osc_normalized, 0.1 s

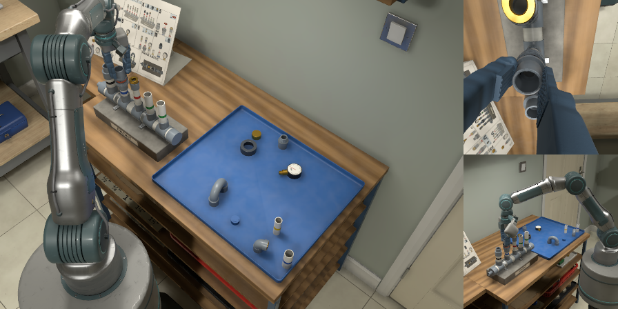R 487 413 222, -1 0 -100, -94 35 1, 31. Base. Camera -138 -607 1209, 48 40 -78, 65 -76 1

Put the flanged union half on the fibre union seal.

[-0.003, 0.000, -0.004, 0.000, 0.000, 0.000, 1.00, 0.000, 0.000, 0.000]
